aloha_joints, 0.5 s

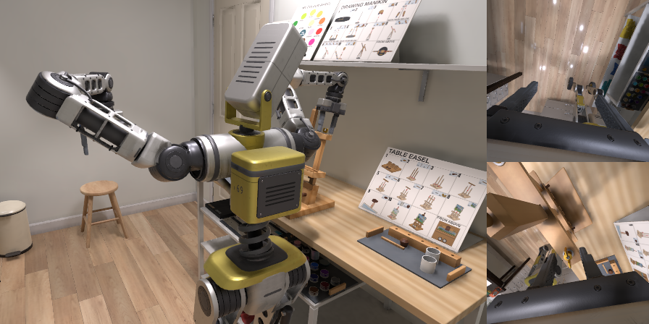R joints 130 8 86 89 -131 -100 100, 248 -526 347, 0 21 -98, -32 -93 -20, 44. L joints -20 126 35 105 125 -90 32, 382 315 329, 0 0 -100, 0 -100 0, 110. Torso joints 466. Base. Camera -727 494 612, 81 -51 -29, -53 -85 3
[-0.352, 2.207, 0.603, 1.835, 2.184, -1.564, 0.566, 1.00, 2.265, 0.138, 1.506, 1.559, -2.293, -1.753, 1.753, 0.40, 0.466, 0.000, 0.000, 0.000]

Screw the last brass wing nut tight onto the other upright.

[-0.352, 2.207, 0.603, 1.835, 2.184, -1.564, 0.566, 1.00, 2.469, 0.148, 1.690, 1.555, -2.481, -1.614, 0.864, 0.40, 0.466, 0.000, 0.000, 0.000]
